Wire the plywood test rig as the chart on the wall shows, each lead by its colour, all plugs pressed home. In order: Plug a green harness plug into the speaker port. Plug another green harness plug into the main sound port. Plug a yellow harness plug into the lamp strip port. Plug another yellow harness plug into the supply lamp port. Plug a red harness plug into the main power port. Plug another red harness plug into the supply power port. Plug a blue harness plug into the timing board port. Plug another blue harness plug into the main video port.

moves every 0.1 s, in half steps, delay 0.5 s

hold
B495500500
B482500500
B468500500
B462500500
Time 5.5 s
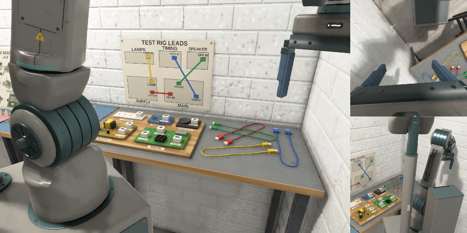C524 R558530331499600499436500577110e473451333

B469500499
B485500499
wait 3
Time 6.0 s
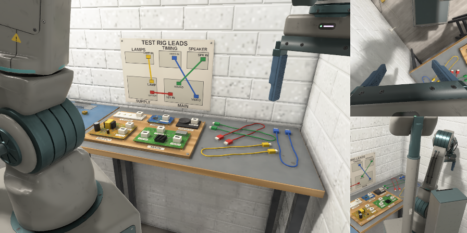C524 R551530325499600499436500577110e468451328

hold
hold
R502508524502500501500
R501518551504498501493
R503528582511494506500
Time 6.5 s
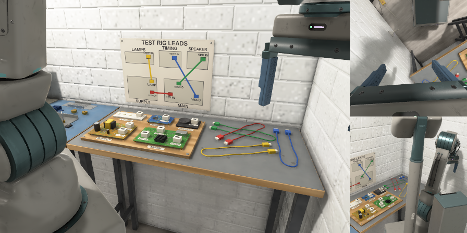C524 R547530322499600499436500577110e462451323

R502534603520488509486
R502540618531482513500
R502540626541476515486
R500538630546470514500
R500538630545466510484
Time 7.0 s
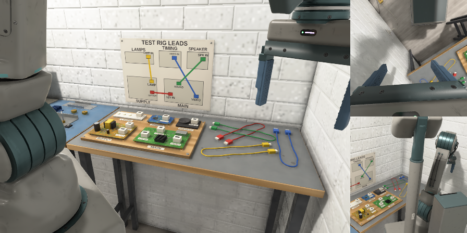C524 R547533329498600501435498576103e463451324

R501538628545466505500
R503538628542464502486e579550486
R504538625537462496500
R502538624535458491490
R502538624533454484500
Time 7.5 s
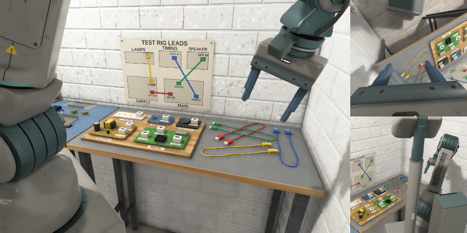C524 R548542358485595528424470558077e477456322

R503538622532452482495
R504540620531448479500
R504542620530442475500
R502542620529434472500
R502540618528432474500
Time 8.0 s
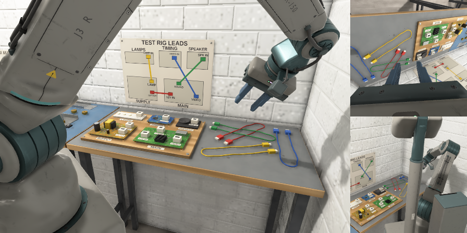C524 R549554395468579553410457510037e498470321

R503544611526438480500
R501546604522446485500
R495552590517460489500
R492558576511476493500
R491554548506488496500
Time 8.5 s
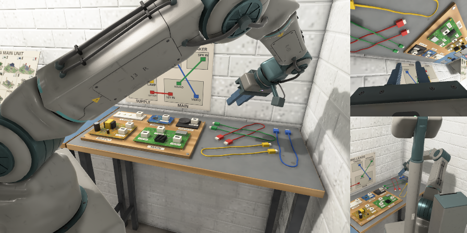C524 R550564424456573553412478457032e517492335

R491546524
R493524508
R497508501
hold
hold
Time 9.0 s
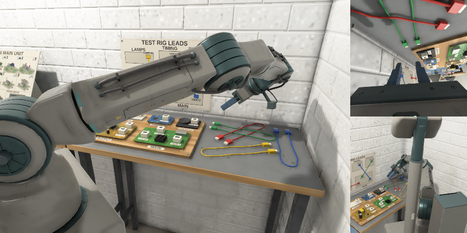C524 R550579452443570542440499420032e524519362

R494520504
R488540509499498497500
R488552510
R488548510
R489538507
R492526506
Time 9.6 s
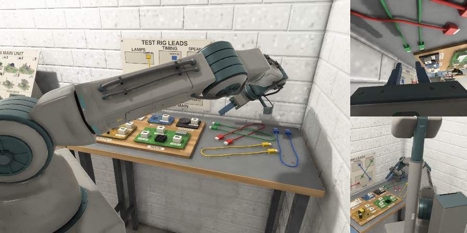C524 R549584454443571542440500420032e523523365

R497516503
R499510502
hold
hold
R500500500500500500468
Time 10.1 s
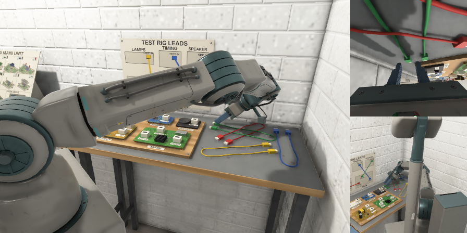C524 R545595456444571541441500419032e524528368

hold
hold
hold
R500496500
R500488500
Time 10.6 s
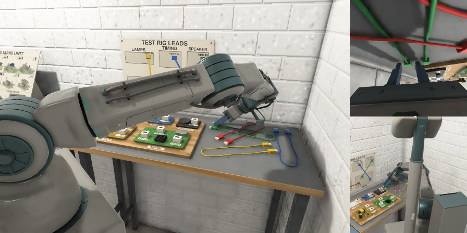C524 R545598456444572541441500419032e524530368

R498476499
R498466499
R500462500
R500476500
R500492500
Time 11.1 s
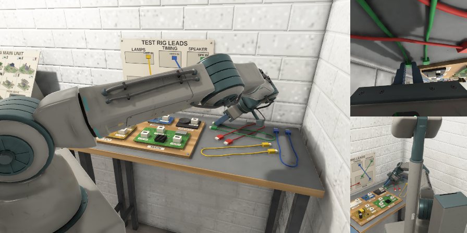C524 R545598456444572541441500419014e523530368

hold
hold
R496480499500498494500
R491462495499494485500
R487462493498486470500
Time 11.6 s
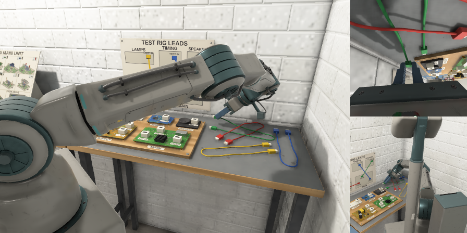C524 R545590457444572541441500419014e523525367

R486474493497480456500
R486482493497472444500
R488484492499468438500
R488486492501464439500
R488486492503460439500
R486484493504456440500
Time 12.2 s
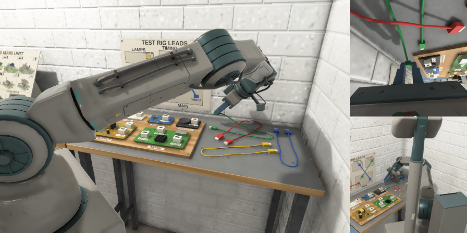C524 R544585456448576539444504418014e521516365

R483484494504454440500
R480484495506450443500
R480484497507448445500
R475484498508444448500
R473486497509442450500
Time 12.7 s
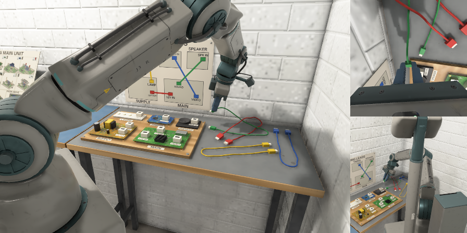C524 R540580454489595528484526405014e510492364

R473488499509446457500
R475490499508450465500
R477494500508458473500
R480498497507466479500
R481500500506470483500e429482545
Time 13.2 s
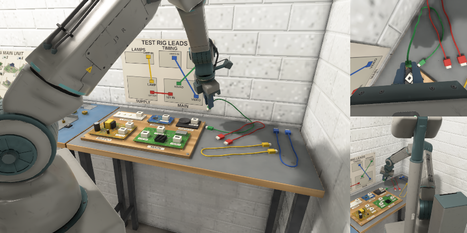C524 R535576453523590537544525413014e495474362

R481500500506470483500e438490544
R475504498509468482500
R472512496511466483500
R480526497506476489500
R490534499502490494500
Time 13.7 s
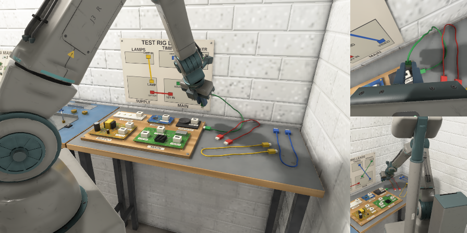C524 R529574453529578555581510443014e480466366

R496524499
R498510499500500500500
hold
hold
hold
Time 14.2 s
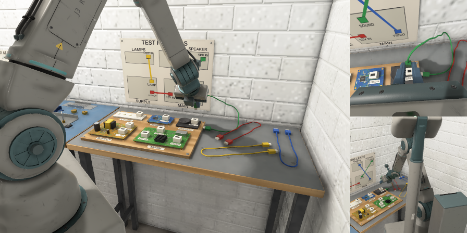C524 R522577452523570567595500468014e470465375

R501502498
R501506498
R499510497
R499510497
R501508498
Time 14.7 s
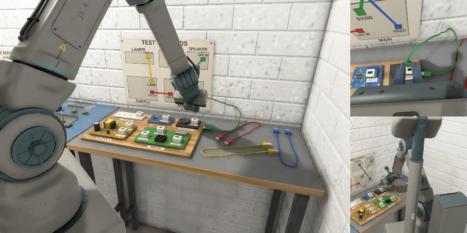C524 R522580452522570568595500469014e471467378

R501508498
R499508497
R499510497
R500510500
R502510501
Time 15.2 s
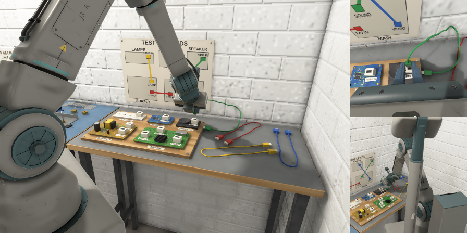C524 R522582452522570568595500469014e471468379

R502510501
R501510498
R500512500
R500514500
R500516500
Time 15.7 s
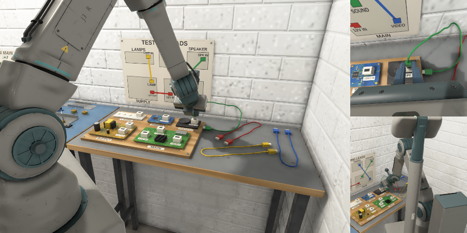C524 R522584452522570568595500469014e472469380

R500522500
R500524500
R500524500
R500522500
R501526498
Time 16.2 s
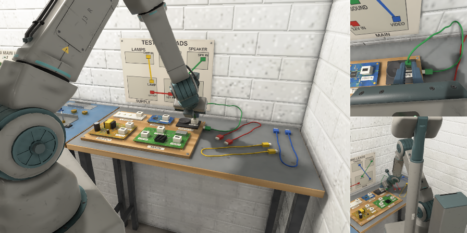C524 R522586452522569569595500470014e472471382

hold
R502502501496500501500
hold
hold
hold
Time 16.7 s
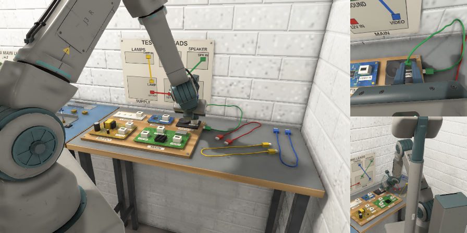C524 R522588452523568570595500470014e472472384

hold
hold
R501504498497502501512
hold
hold
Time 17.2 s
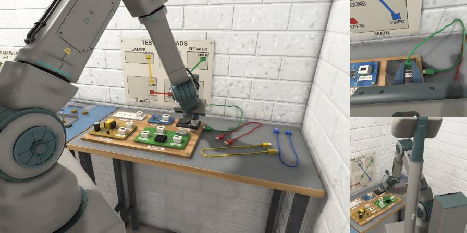C524 R522588452522569569595499470014e472472384

hold
R497490490
R492472474
R493448455499502502500
R496430441497508501500
R507430445492526504500
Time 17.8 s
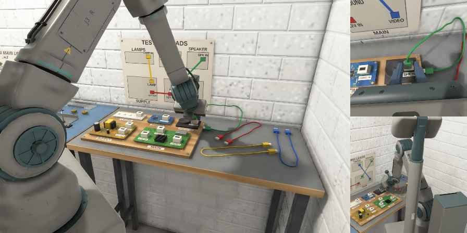C524 R522588452522570568595499469026e472472384

R522450463486550510500
R531470484481566517500
R534482493482570521500
R533488497484570526500
R532492499487570531500e536514506
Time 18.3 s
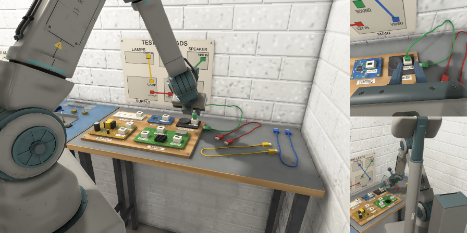C524 R521578443524570567594500466026e468463373

R532498501487570536508
R527502503489568543500
R527506503491564548500
R524510504494560551500
R519516507496556552500
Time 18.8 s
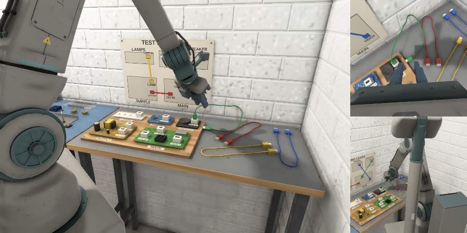C524 R528569437542583537561505421026e464459366

R519518507499552555500
R516518508503546558500
R514518509504540561500
R509518512506534561500
R509520512510530561500
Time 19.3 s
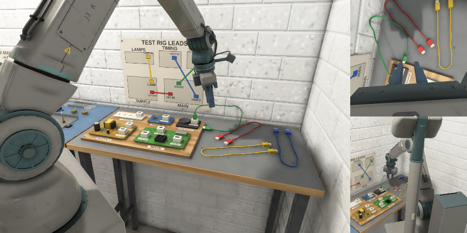C524 R535570438522597510506509401026e479468372

R507524511511524559500
R504528512512518555500
R497536514512512543500
R490542509508506524500
R489534507503502510500
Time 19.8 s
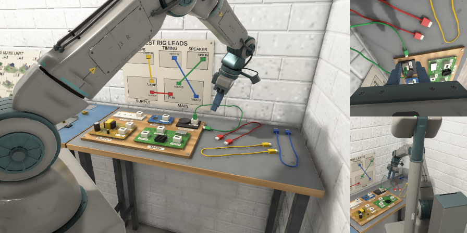C524 R539575440468594513457498410034e501486374

R494516504
hold
hold
R497504501516492497500
R495510502534482495500
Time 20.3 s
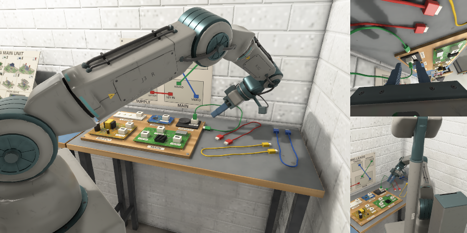C524 R539583443436571529447486416034e516508372

R492518499541478493500
R489524502541478491500
R485532505537480492500
R485536505529484496500e513526494
R490532505518490498500
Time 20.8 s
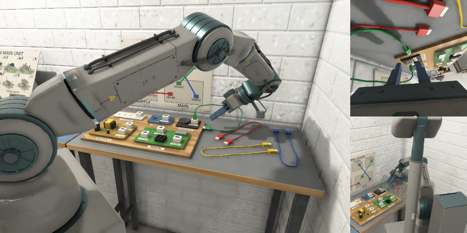C524 R538585444435570529447487416034e517510371

R490526505509496499500
R494514504
R497508501500500500466
hold
hold
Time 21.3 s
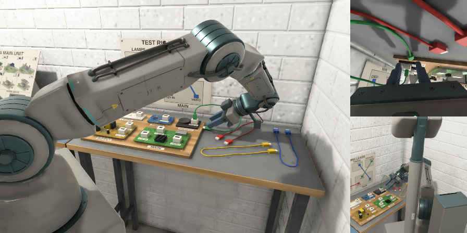C524 R535593445432561541466523409034e521514366

hold
R500498500
R500488500
R498476499
R498466499
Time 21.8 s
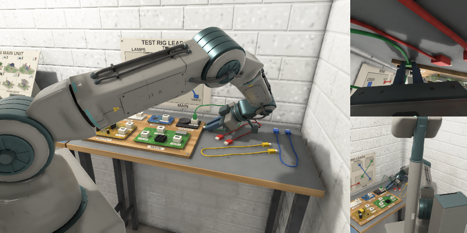C524 R533597446432560541468527409014e522517366

R500464500
R500476500
hold
hold
hold
R494476498499498497500
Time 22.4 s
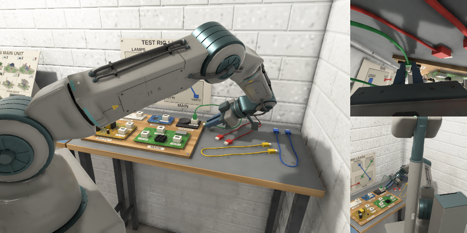C524 R533593446432560541468527409014e521514365

R487454495494496492500
R476450489488490474500
R469460485483484460500
R467468484480478448500
R470476483482474445500
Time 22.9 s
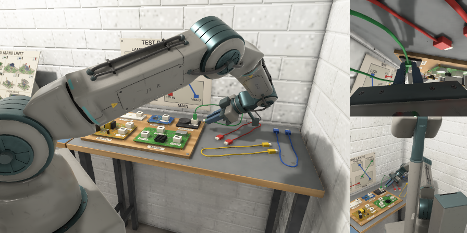C524 R533589446432560541468527409014e520512365

R474478484485470441500
R474478484489468441500
R469480485494464440500
R467482484500460441500
R462486487504456442500
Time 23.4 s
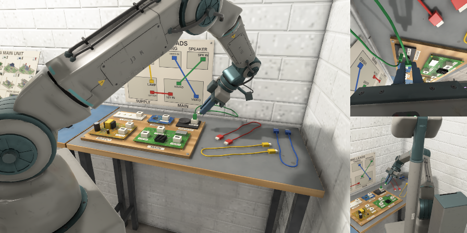C524 R527579443447581526485522404014e509491367

R458488487509454446500
R455494490514450450500
R452498491517446453500
R450502493520446461500
R451504495522448469500
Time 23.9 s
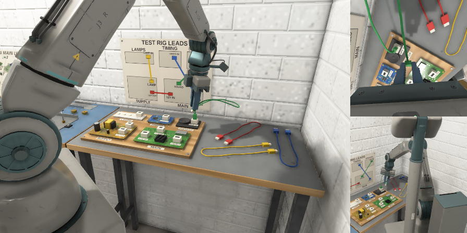C524 R518573439497599510531510405014e485469369

R458504498518456479500
R465504498515466486500
R467506499516470491500
R465510498515472493500
R457520495517470495500
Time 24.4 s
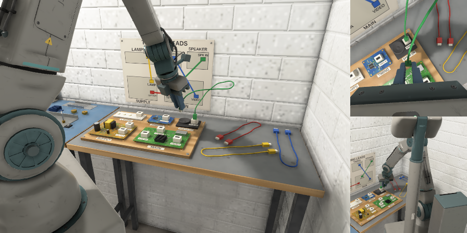C524 R506572437530590531573500432014e463457363

R454532492517470495500
R469538493511480498500
R484540496
R496526499
hold
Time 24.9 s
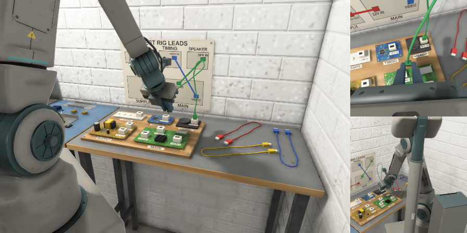C524 R497574436527581552590498456014e448455366

R500500500
hold
hold
hold
hold
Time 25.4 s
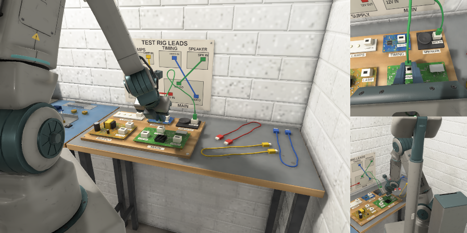C524 R489582435520576561595500470014e445459375

hold
hold
R499504497
R498506495
R498508493
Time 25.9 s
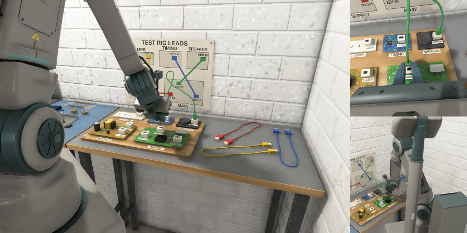C524 R489582435520577561595500470014e445459376

R498508493
R498506493
R498506495
R499508497
R500512500
